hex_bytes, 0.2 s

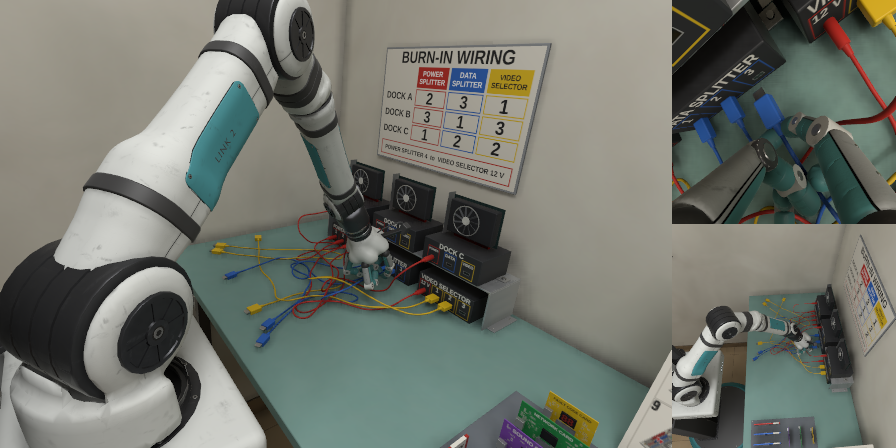R 139 460 859, 43 85 31, -69 53 -49, 39, tips 0 28 99, 8 -3 147, 16 22 108, -16 22 108, -8 -3 147. Base. Camera 1305, 2 36 93, 100 -6 0

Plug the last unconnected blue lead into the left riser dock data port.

8007FE7EF800800800C1D800800800800800800800800800800800800800800800800800800
